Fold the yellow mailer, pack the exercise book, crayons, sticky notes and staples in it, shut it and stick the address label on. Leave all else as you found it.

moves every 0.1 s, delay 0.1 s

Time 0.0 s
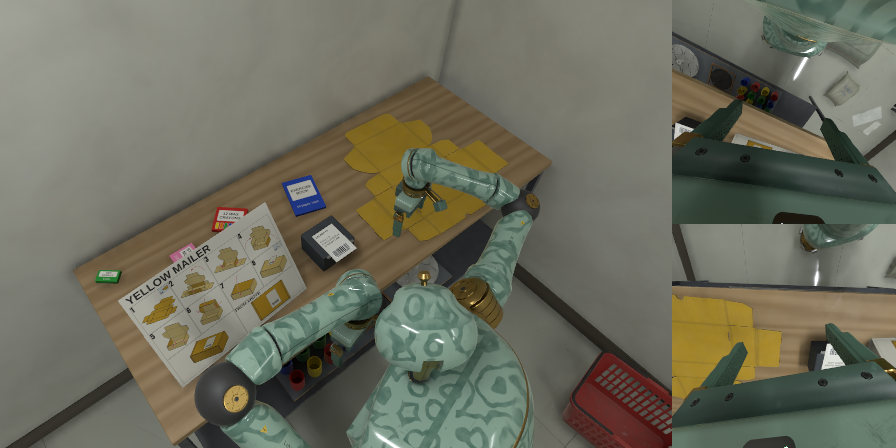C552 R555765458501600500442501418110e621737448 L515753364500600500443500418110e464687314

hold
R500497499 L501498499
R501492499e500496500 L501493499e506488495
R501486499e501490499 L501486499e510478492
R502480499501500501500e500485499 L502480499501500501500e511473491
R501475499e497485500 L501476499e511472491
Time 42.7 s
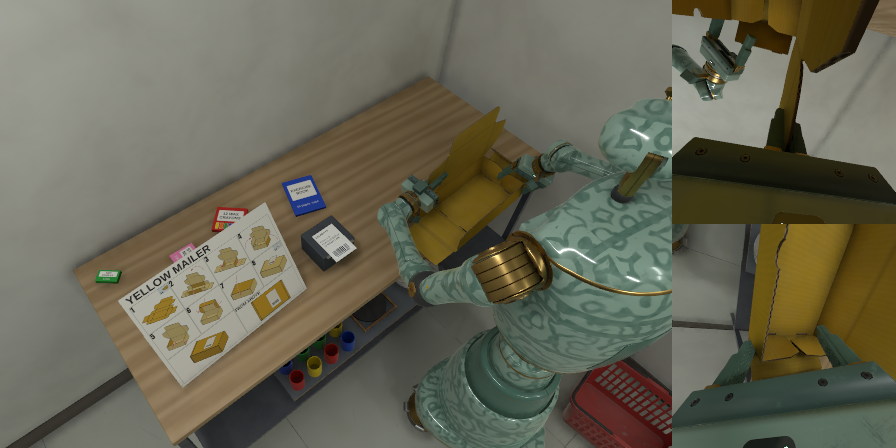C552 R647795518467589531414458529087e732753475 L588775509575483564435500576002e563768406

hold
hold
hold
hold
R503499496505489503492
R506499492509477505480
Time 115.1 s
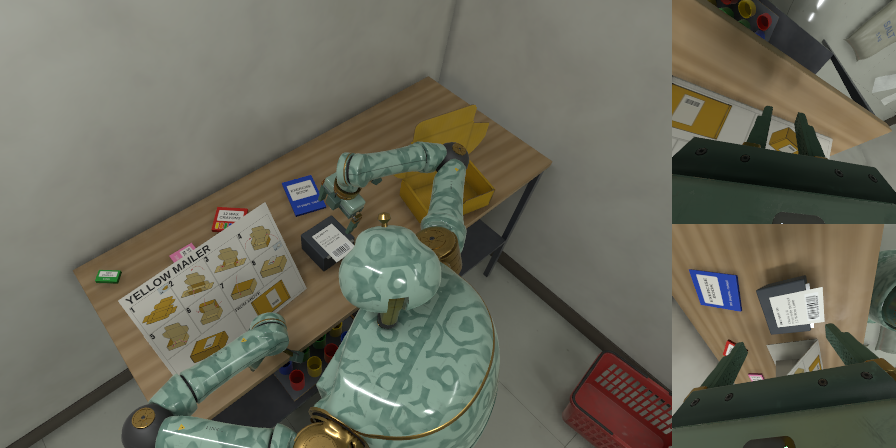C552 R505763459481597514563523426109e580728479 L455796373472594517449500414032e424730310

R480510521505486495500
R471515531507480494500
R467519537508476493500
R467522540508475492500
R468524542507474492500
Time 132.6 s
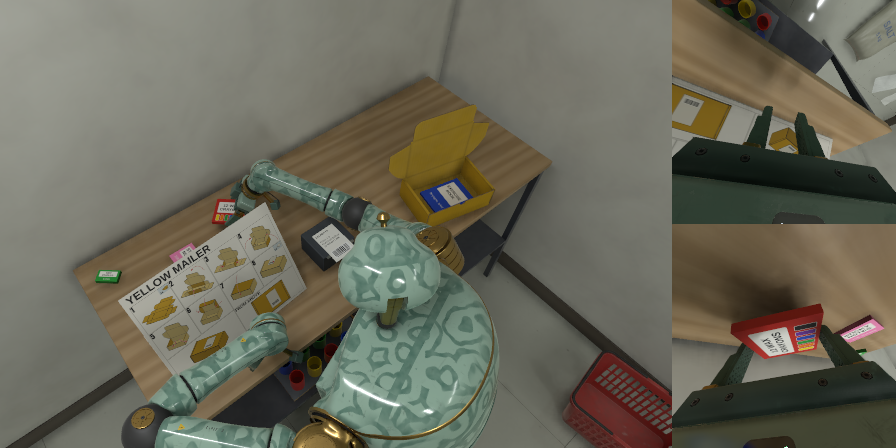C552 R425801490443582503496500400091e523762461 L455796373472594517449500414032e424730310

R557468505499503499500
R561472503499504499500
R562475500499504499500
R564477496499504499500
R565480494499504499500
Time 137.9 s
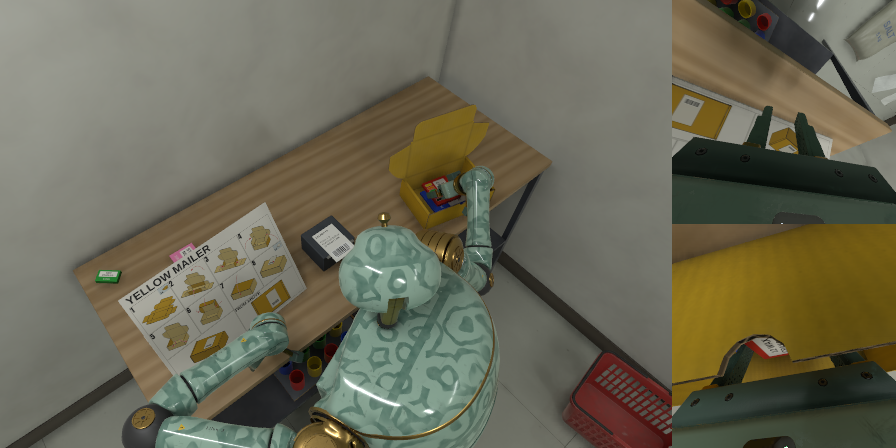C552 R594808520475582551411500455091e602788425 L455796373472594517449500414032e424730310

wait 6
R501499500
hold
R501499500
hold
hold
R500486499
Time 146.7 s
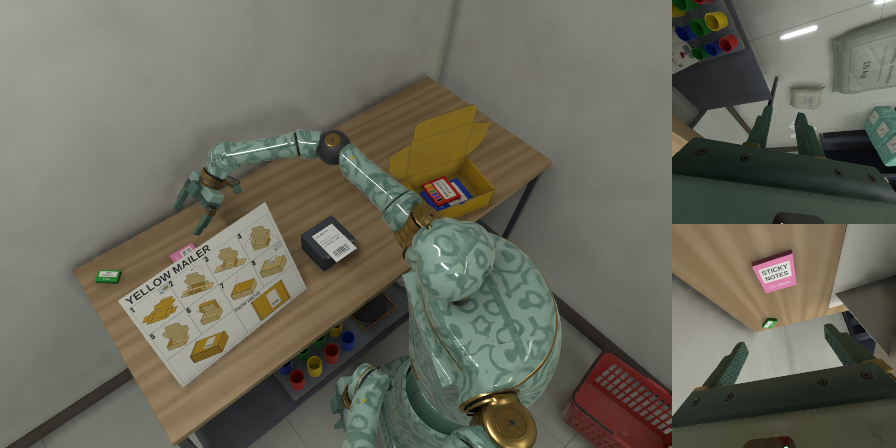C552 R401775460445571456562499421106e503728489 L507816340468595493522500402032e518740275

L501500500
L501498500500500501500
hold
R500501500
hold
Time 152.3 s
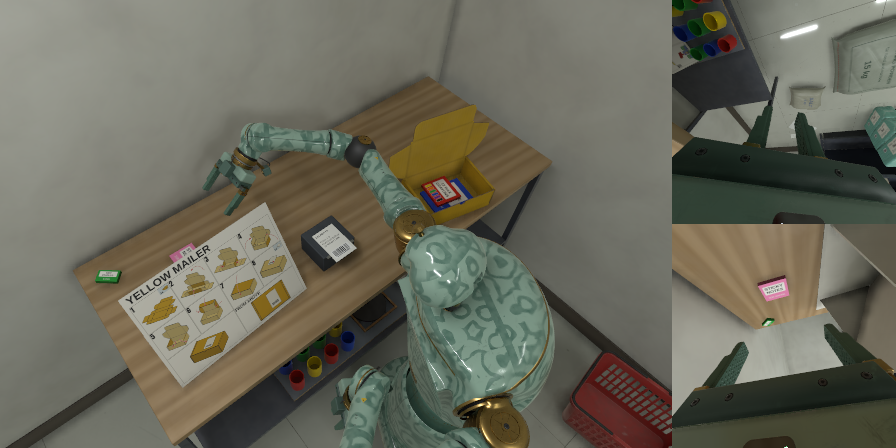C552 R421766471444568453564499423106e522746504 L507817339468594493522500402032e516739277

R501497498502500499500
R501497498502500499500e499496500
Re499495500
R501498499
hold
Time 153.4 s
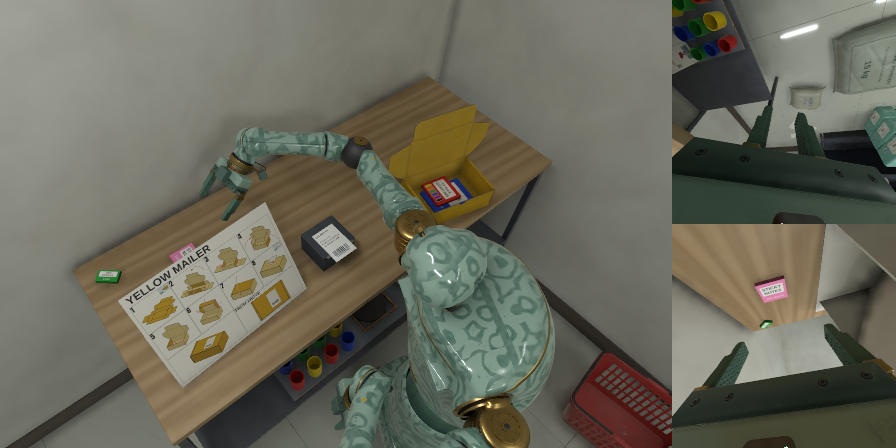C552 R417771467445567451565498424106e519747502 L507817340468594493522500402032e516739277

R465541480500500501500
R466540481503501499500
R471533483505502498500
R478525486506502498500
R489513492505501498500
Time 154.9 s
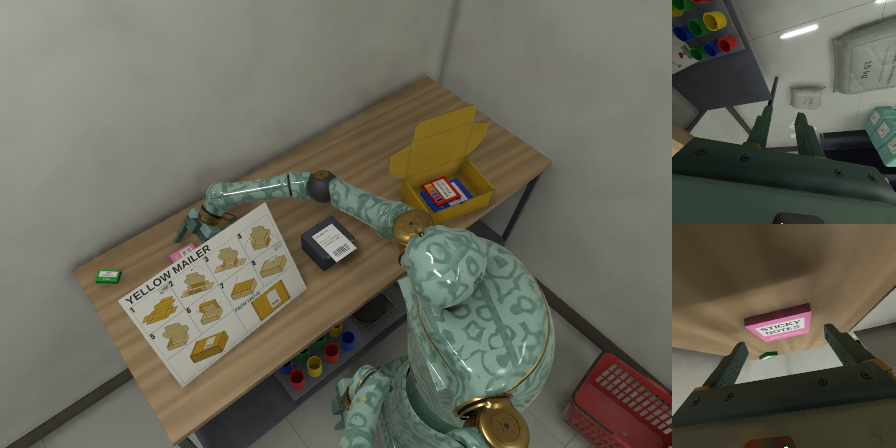C552 R395809453446571455564500423106e496760482 L507817340468594493522500402032e516739277

hold
hold
R501499500500500500476
hold
hold
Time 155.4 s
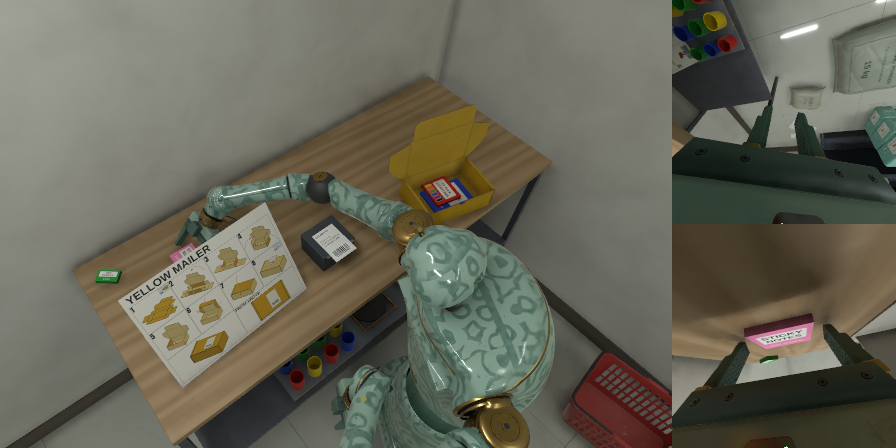C552 R395811453446571455564500423089e496761482 L507817340468594493522500402032e516739277

hold
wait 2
R500500500500500500497
hold
R501499500500500500497
hold
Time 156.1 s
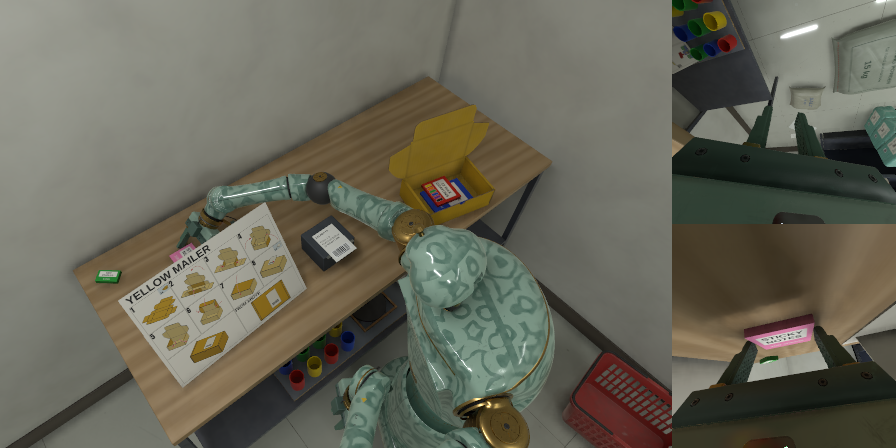C552 R394811453446571455564500423079e496761482 L507817340468594493522500402032e516739277

R500499500500500501497
R500499500
hold
hold
R501494500 L495497492
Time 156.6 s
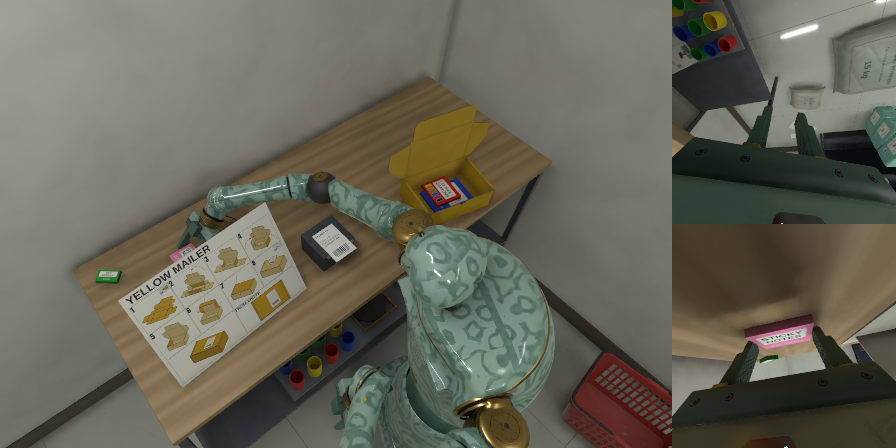C552 R394811453446571455564500423075e496761482 L507817340468594493522500402032e516739277

R501485500 L485494478500501501500
R505472502 L476490463500502503505
R511460506 L470487452500503504500
R514450507500499500500 L469485446501503504506
R514444500 L470483444501503505500
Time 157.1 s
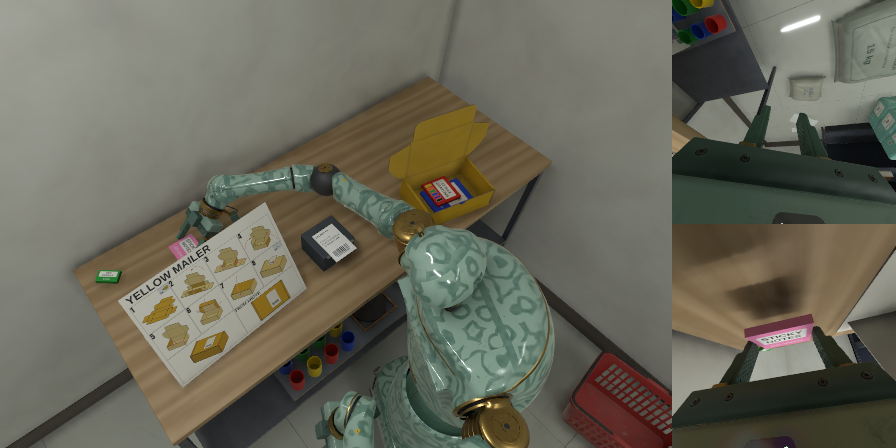C552 R397798455446571455564500423075e499757486 L496813322464593494519501402044e528738261

R512441491499499499500e505477507 L472482443500504505510
R511440485499499499500e502477503 L474481442499504506500
R510441481e498478499 L476480442499505506509
R508443478500499500500 L478480441500505506500
R505444475 L479479441500505506509
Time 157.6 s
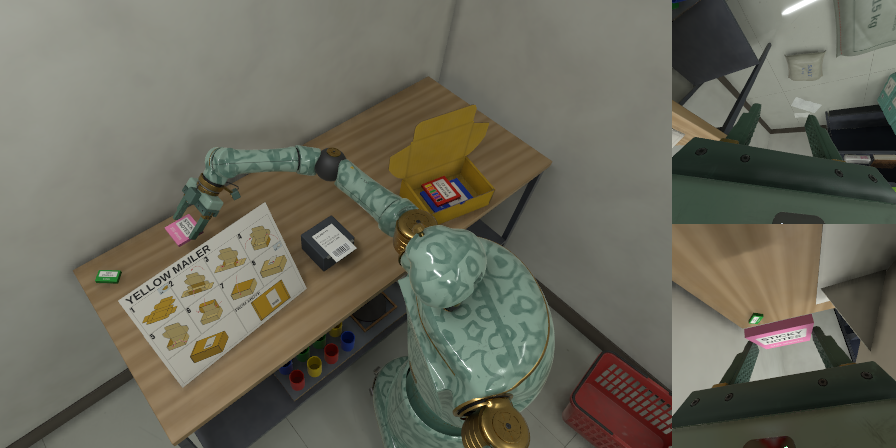C552 R403767448447571454565500424075e501745490 L483803290456590498511503401062e555740243

R503445471 L480480441499506506500
R502447468 L480479441499506506509
R503450466 L481480440499506507500
R504456469 L482480440499506507510
R504465474501501500500e494478484 L482481440499506507500
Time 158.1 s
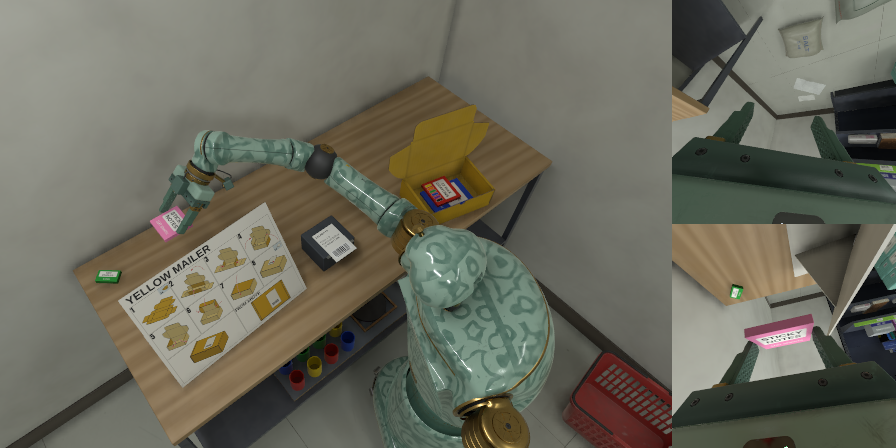C552 R404739432447571454565499424075e495734481 L473793258447585503500504400091e571742238

R502478483 L480481440499507507504e497497501
R501490492 L480482440499507507500
L480483440499508508500
L480486441499509508500
L481488446499509508500
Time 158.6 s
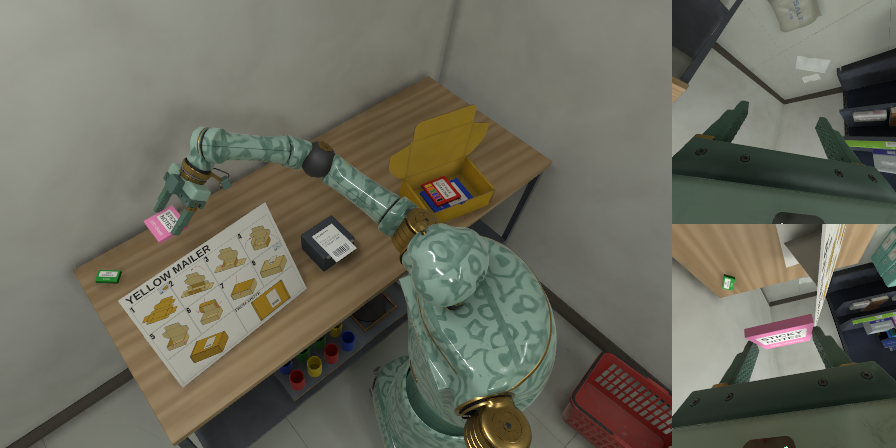C552 R405731426446571455564500424075e493726476 L463784225437577511486503401094e569742239

L485491456499509508500
R501499501 L491494472499507507500
L496498489
hold
hold
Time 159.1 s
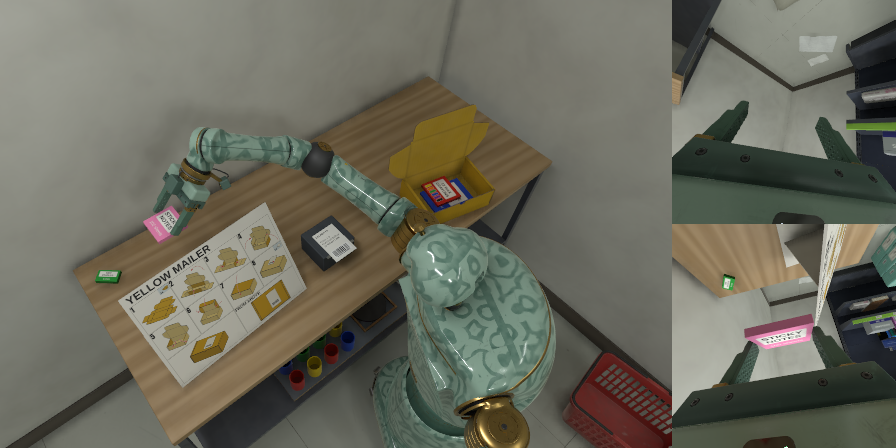C552 R405731426446571455565500424075e493726476 L458781209431570519474500403094e553745244

L500500501
B500501498
B502503493
B503506485
B505509477
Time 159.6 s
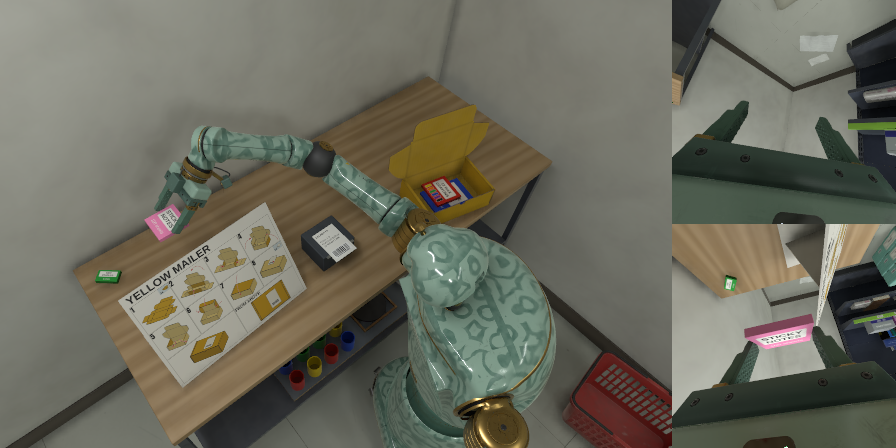C552 R405731428446571455564500423075e494726476 L456781210432570519473500404094e552745243

B507512469
B508515461
B510518453
B511521447
B513523441
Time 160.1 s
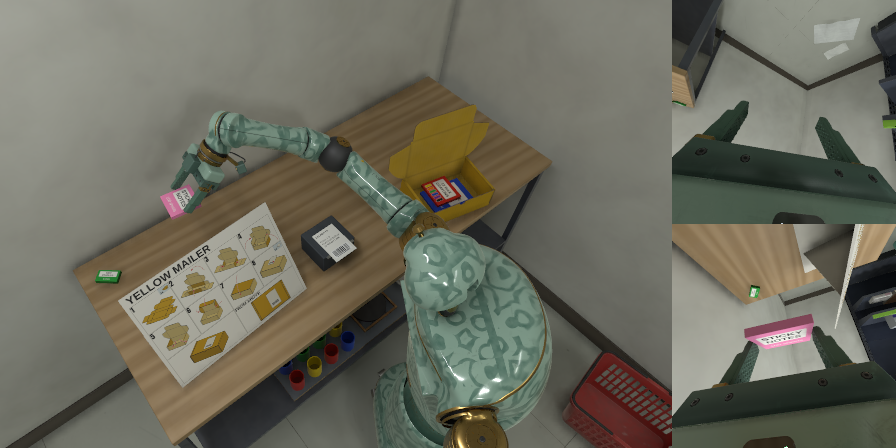C552 R411731446440571464552500415075e504726481 L431781223435571529460500408094e532745243

B514525436
B516526431
B517528426
B518529422
B518531420
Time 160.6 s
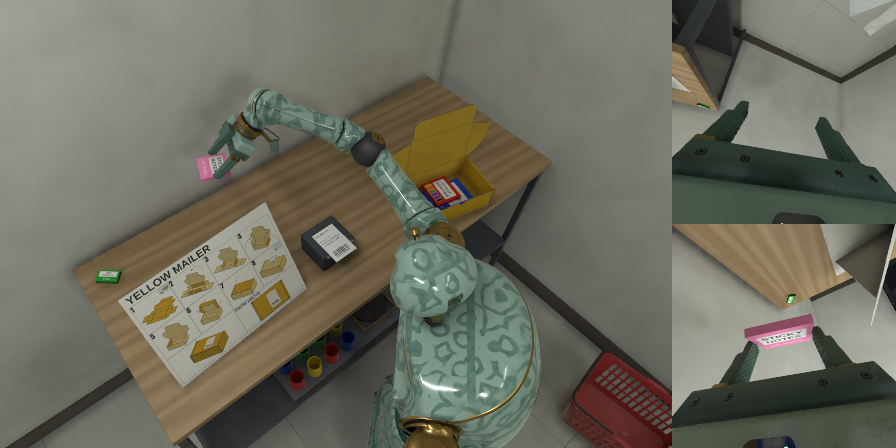C552 R428731476433571480529500404075e526726486 L390781256445571544438500422094e495745248

B519531418
B519532416
B519532416
B519532416
B519531417
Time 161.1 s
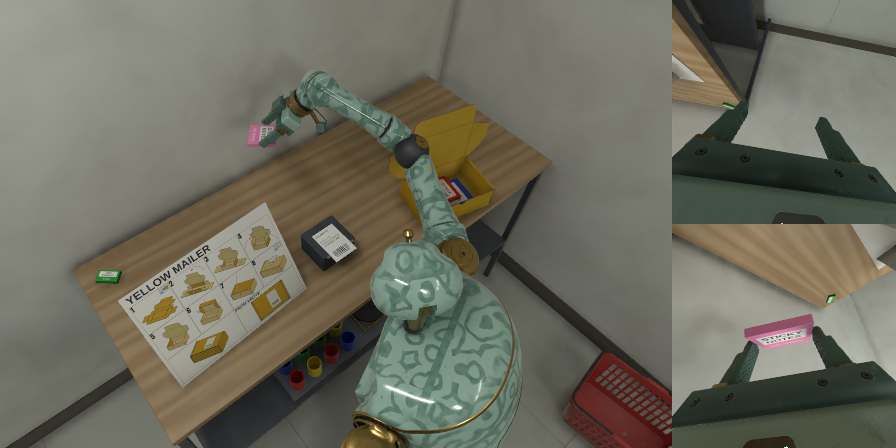C552 R458731505430571501498500400075e554726485 L354781307461571559417500444094e452745268

B518530419
B518530422
B517529426
B516527430
B514525435
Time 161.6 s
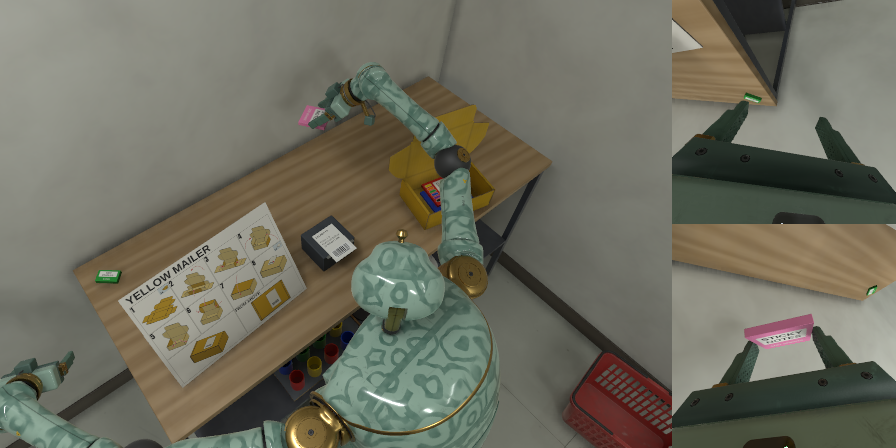C552 R493731523433571522469500405075e580726476 L337781363480571568404500471094e418744298

B513523440
B512520447
B510518453
B508515460
B507513467
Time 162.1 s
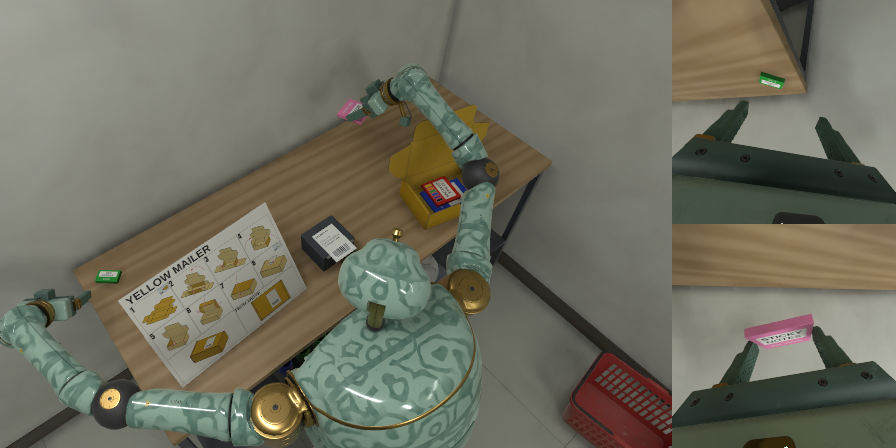C552 R520732530439571535450500413075e596726464 L334781405494571570400500491094e400745326

B506510476
B504507484
B501503492
B501501497
B502500500
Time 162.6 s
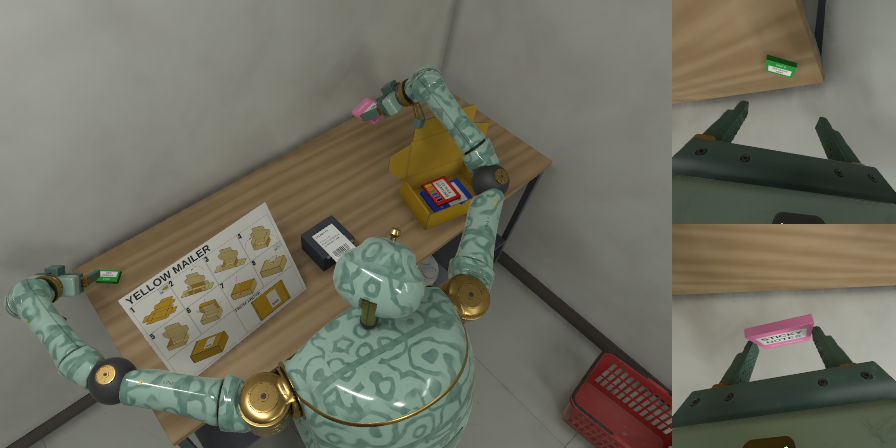C552 R529731530442571539445500417075e601726459 L335781418498571571400500498094e395745337

B502500500
hold
hold
hold
R500504500e498509503 L500504500e499510501
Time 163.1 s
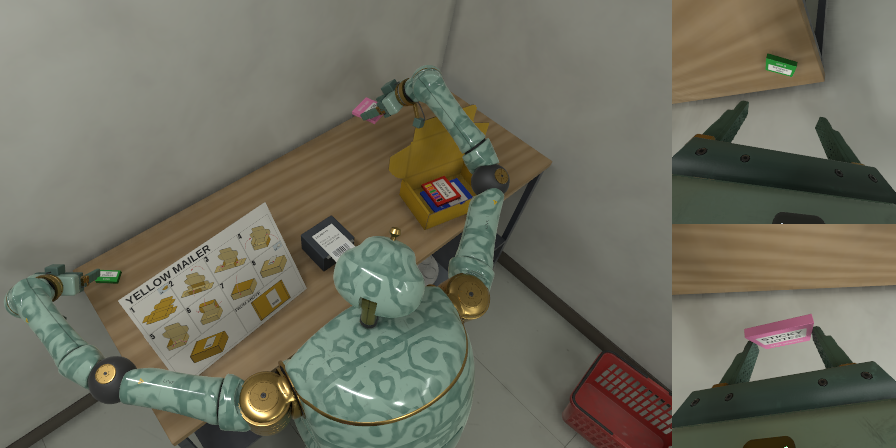C552 R529731531442571539445500417075e601726460 L335781419498571571400500498094e395745338

R499513501e495524508 L500513501e498526501
R498523502499500499500e495534510 L500522501e497536501
R499523502e497532509 L499523501499500500500e497535501
R500520500e499531508 L500520500e496534500
R501518499e499530508 L500517499e496533498
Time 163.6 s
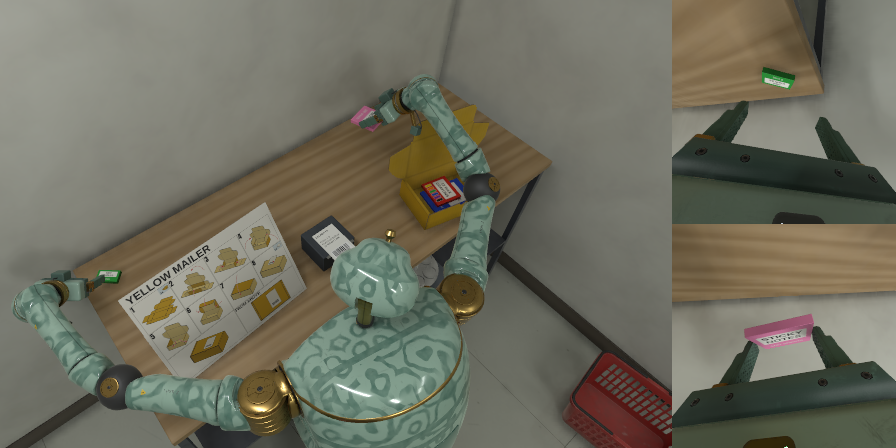C552 R528741532442572538445500417075e600738463 L335790420499572570400500498094e394757338

R501518498e499530508 L500517498501500500500e496534497
R501514497e499527508 L500513498e496533498
R501505497501500501500e498520507 L501505498501500500500e497526500
R501498498e498509504 L501498499e500514501
R501496498e498502501
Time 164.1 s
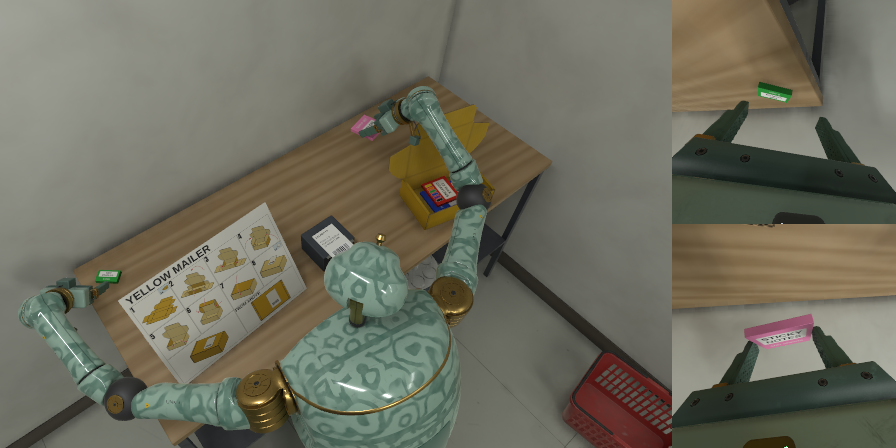C552 R528748531442571539444500417075e599753467 L335797419498571570400500497094e392775337

hold
hold
hold
Le499497497
Le499491493
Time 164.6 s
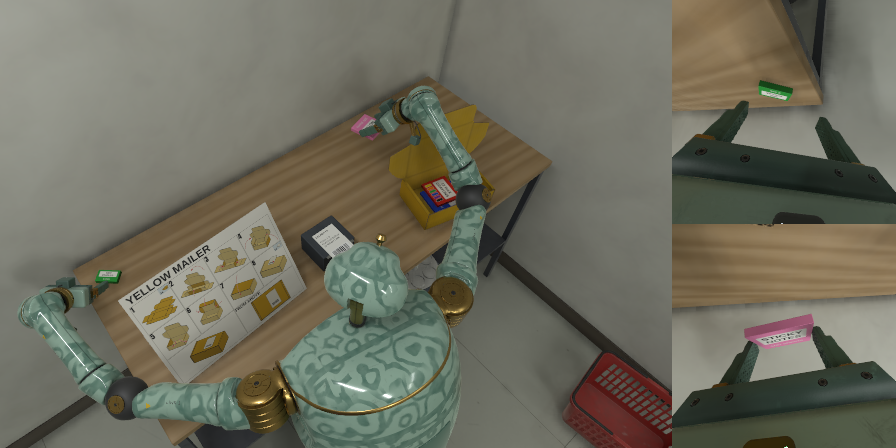C552 R529747531442571539444500417075e599753468 L335797419499571571400500498094e392775338

L501499500e498488493
L501499499e498487493
R501500499 Le498488494
Le499488495
Le499488496
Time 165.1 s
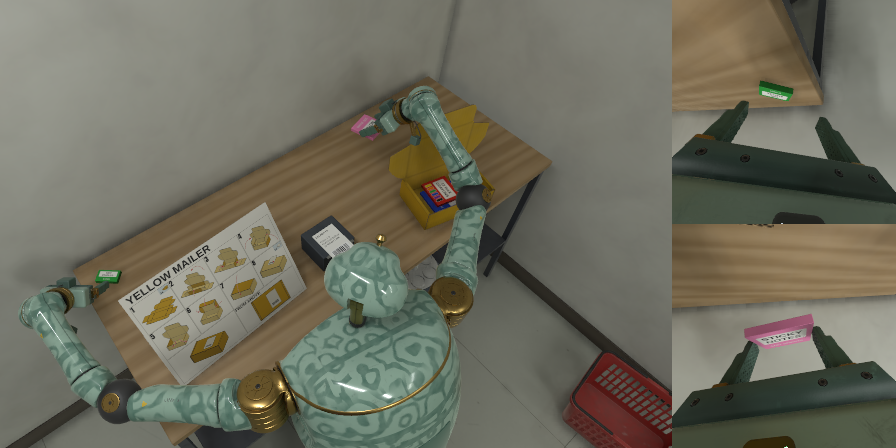C552 R529747531442571539444500417075e599754468 L335797419499571571400500498094e391769335

L500499499e499487497
Le499488498
Le500488498
Le500489498
Le500488499
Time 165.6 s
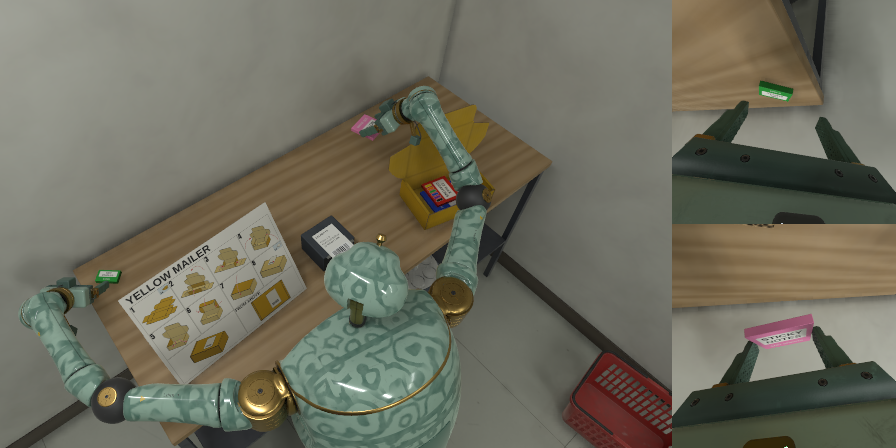C552 R529747531442571539444500417075e599753468 L335796419498571571400500498094e391763333

hold
hold
L501500499
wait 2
L501500502
L505500512500501500500
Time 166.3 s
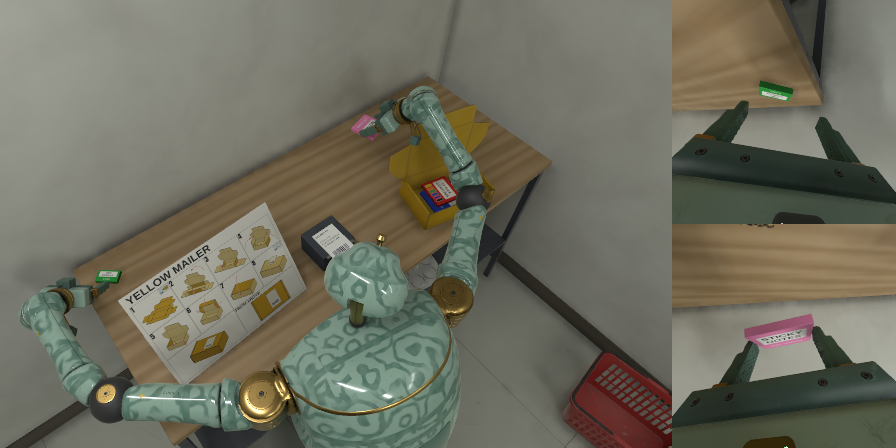C552 R529747531442571539444500417075e599753468 L335797419498571571400500498094e391760332

L509500524500502500500
L511500528500503500500e501496523
L510500525
L506499514500501501500
hold
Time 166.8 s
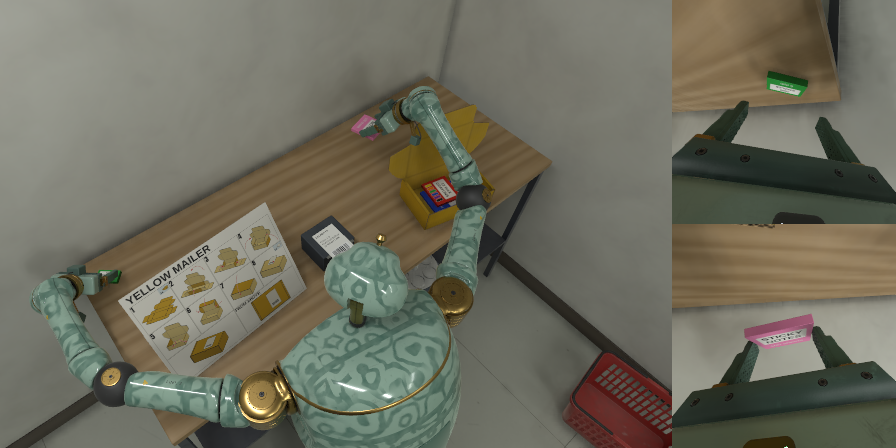C552 R529747531442571539444500417075e599754468 L339797430501571571400500501094e391759341

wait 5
L500499499
hold
hold
L500511505
L500523510
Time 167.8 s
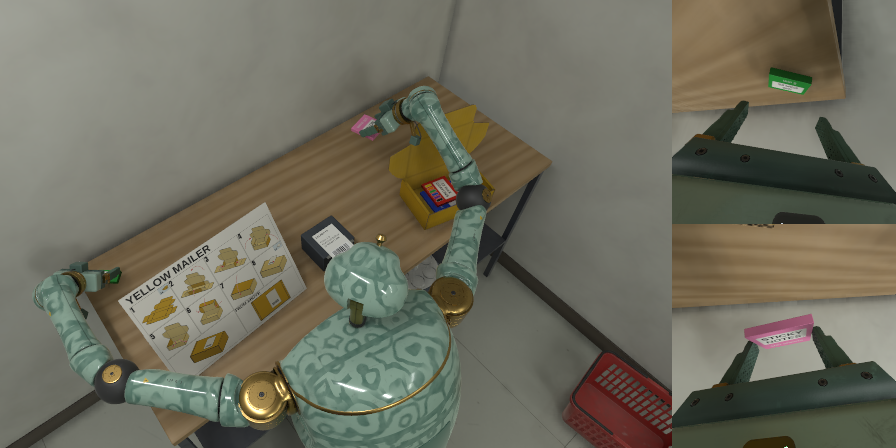C552 R529747531442571539444500417075e599754468 L339797431501571571400500501094e391759342

L500527510
L500523506
L500519503
L500515501
L501509500
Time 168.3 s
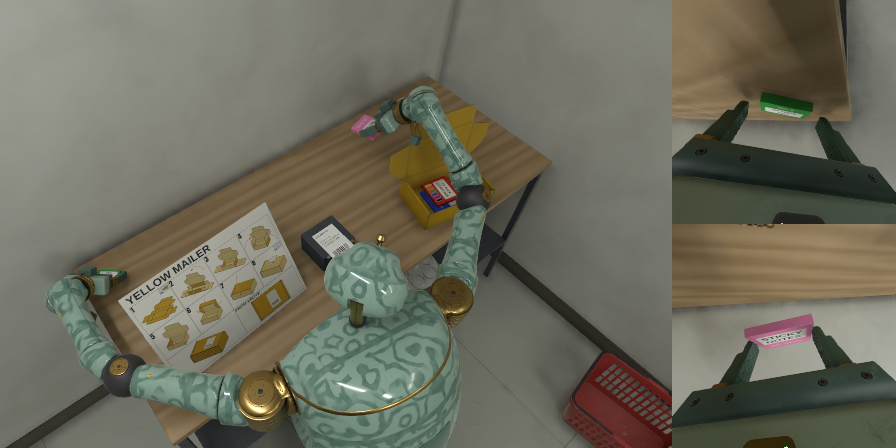C552 R529747531442571539444500417075e599754468 L339810435501571571400500502094e392765347

hold
hold
L500499500500500500476
hold
hold
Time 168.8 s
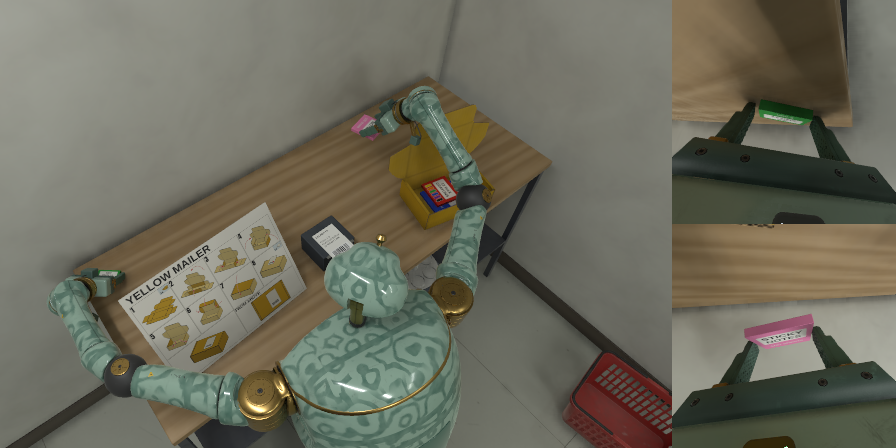C552 R529747531442571539444500417075e599754468 L339812435501571571400500501070e392766347

L500499499
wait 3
L500499499500500500497
hold
L500499500500500500497
L501499500
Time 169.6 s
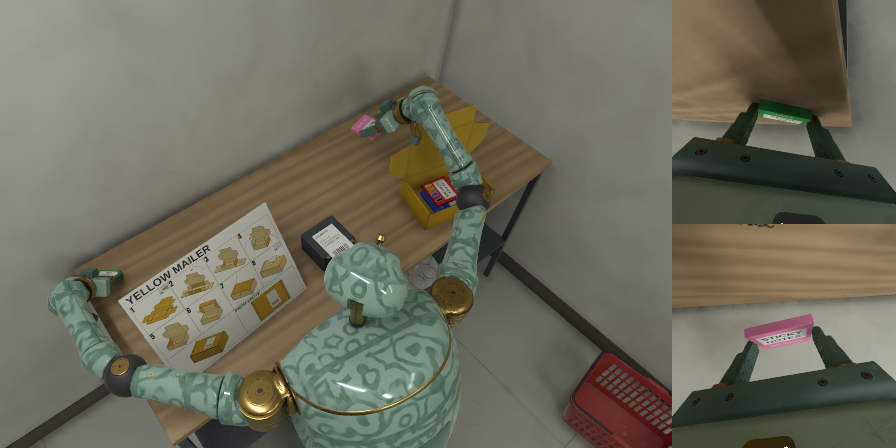C552 R529747531442571539444500417075e599754468 L339812435501571571400500501064e392766347

L501499499500500500497
hold
hold
hold
R496499493 L500494500
R490499481 L500485499
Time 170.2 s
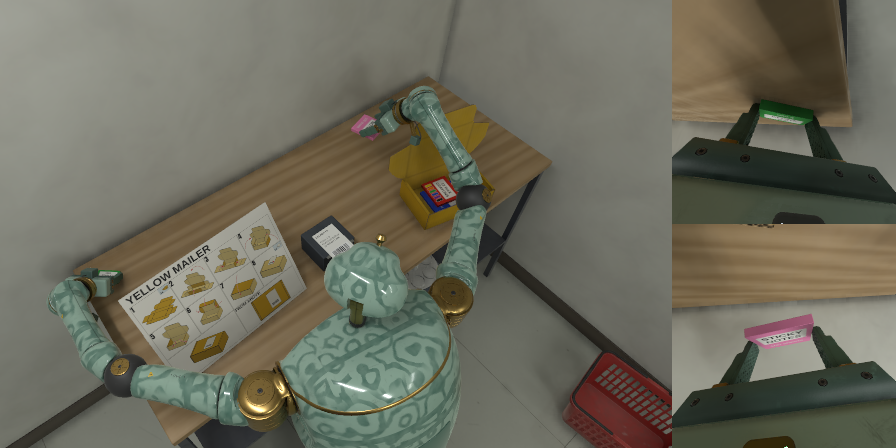C552 R529747531442571539444500417075e599754468 L339812435501571571400500501063e392766347

R483499469 L500474495
R479500460 L500463488
R476500456 L503456481500499500500
R475500456 L509452475500497500500
R478499460 L515452471500495500500
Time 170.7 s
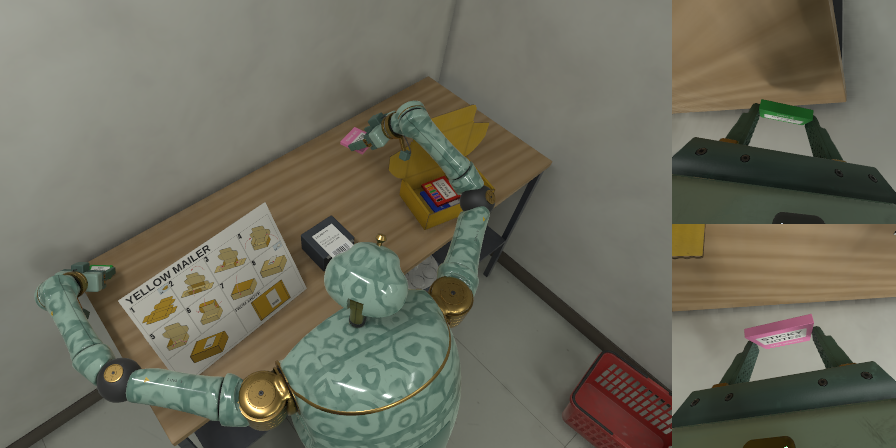C552 R519747515442571540444500417075e601754467 L339797431500571571400500501063e391760341

R483500468499499499500 L519455469500492500500
R489499479 L520463470500491500500
R495499490 L518473474500492499500
L513484483500494499500
L507493493
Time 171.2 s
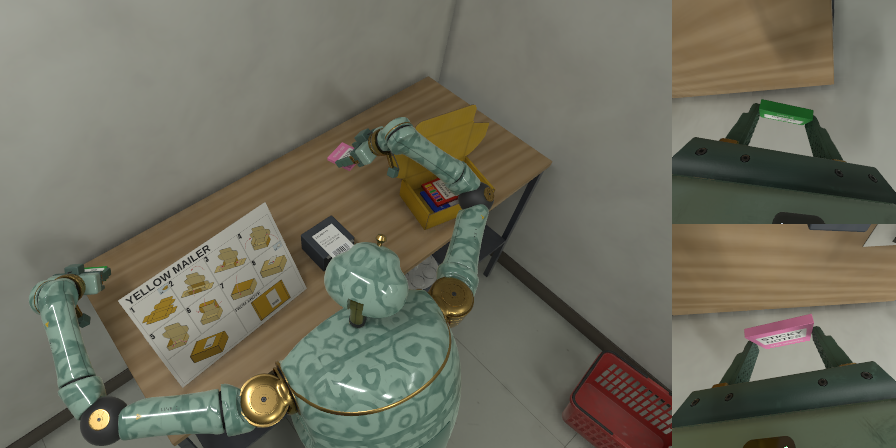C552 R511747500442571539445500417075e600752467 L348776416490571570401500486063e392755319

hold
hold
hold
R501498499 L500498499
R501494499e501494498 L501494499e501497500
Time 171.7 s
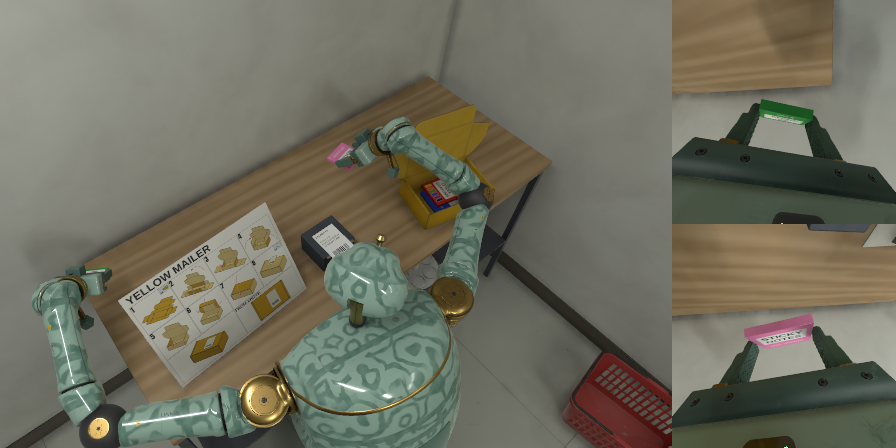C552 R511747500442571539445500417075e600752467 L350774414489571570401500484063e393755317

R501488498501500501500e502488496 L501488499e501493500
R501482498e501484495 L501483498501500500500e502489500
R501479499e500481494 L501479498e502487501
R501476498e499477493 L501476499e503483502
R501473498e498474493 L501473499500500501500e503480503
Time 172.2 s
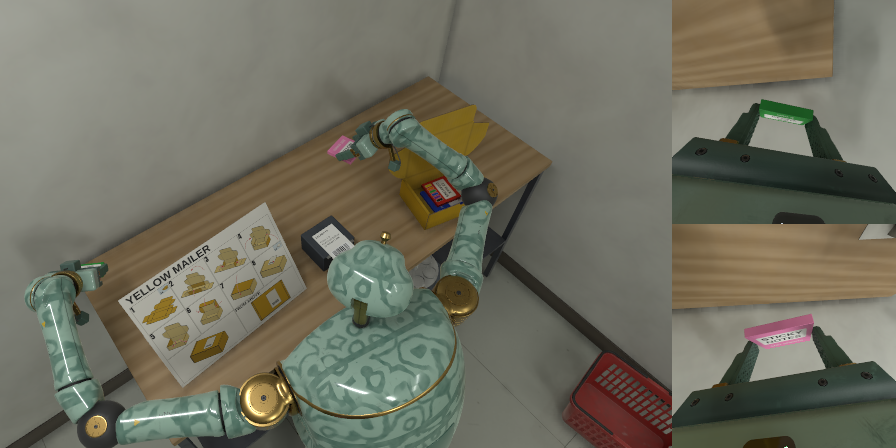C552 R512739500441571539445500417075e600745465 L350766414489570570401500484063e393751317

R501472499e498474493 L500472499e503479503
R500476499e499476494 L500475499e503480503
R500482499e500482495 L500482499e503484502
R500483499e500483495 L501483500e503484501
R501482499e500482495 L501482500e503484502
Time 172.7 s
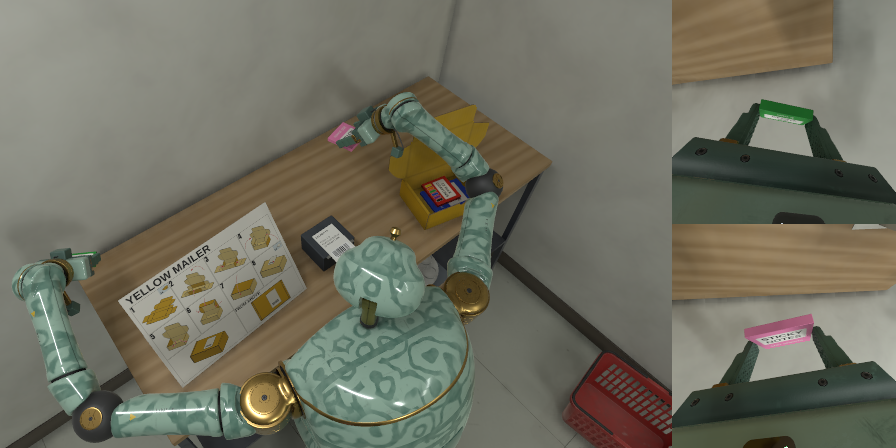C552 R512727500441571539445500417075e599732462 L350754414488570570401499484063e395740319

R501482500e500483495 L501482499e503484502
R501481500e499481495 L500481499e503483502
R500483499e500483495 L500483499e503484502
R500481499e499482495 L500481500e504483502
R500480500e499480495 L500480500e504482503
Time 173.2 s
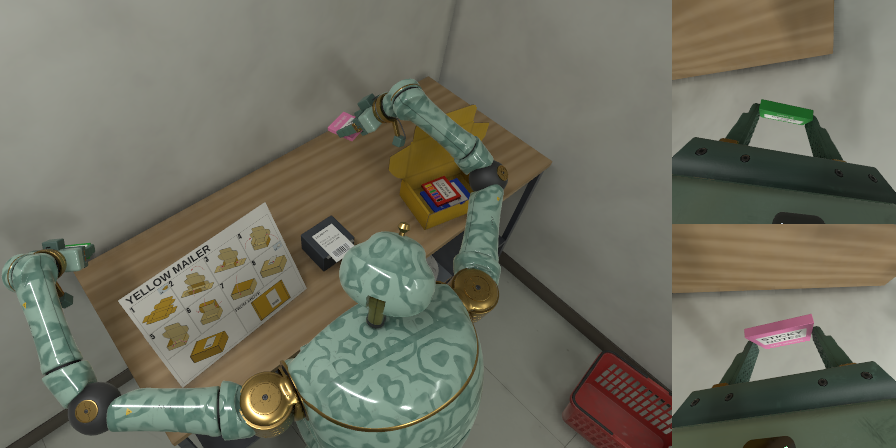C552 R512717500441571539445500417075e599722459 L350744414488570570401499484063e396731320

R501480500e499480495 L500480499e504483503
R501479499e499480495 L501479500e504481503
R500479499e499479495 L500480500e504480503
R500481500e499480495 L500480499e504481503
R500479500e499479495 L500479499e504481503
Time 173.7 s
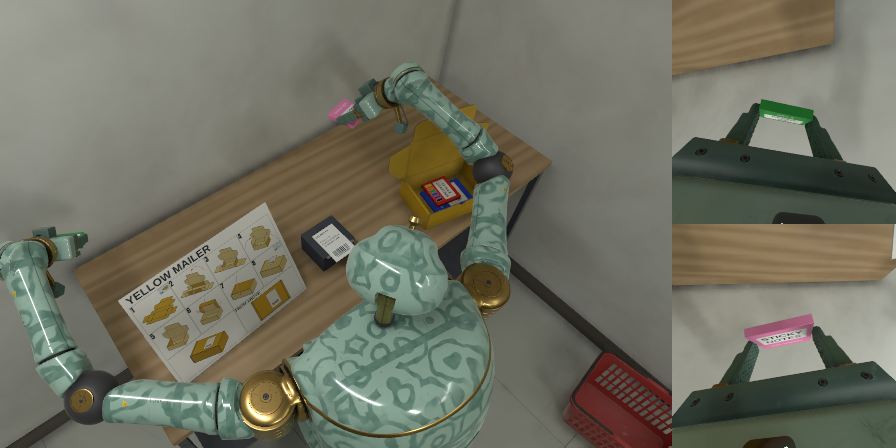C552 R512706500441571539445500417075e598711456 L350733414488570570401499484063e398721322

R501479500e499479495 L501479500e504481503
R501480500e499480495 L501480500e504481504
R500478500e498478495 L500478500e504479504
R500479499e498479496 L500479500e504481505
R500481500e498481496 L500480500e504482504
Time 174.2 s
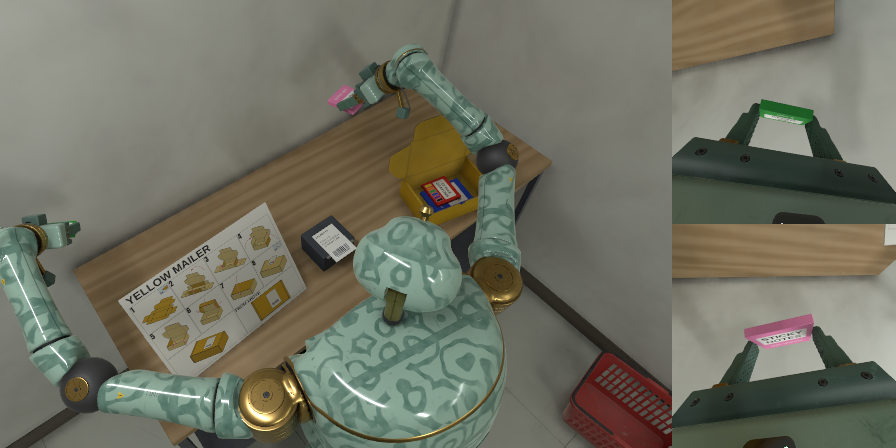C552 R512696500441571539445500417075e597700453 L350722414488570570401499484063e400711324

R500481500e498481496 L500481500e504482504
R500480500e498479496 L500480500e504481505
R500481500e499480496 L500482500e504482505
R500486500e499483497 L500486500e504484504
R501491501e499489498 L500491500e503492503
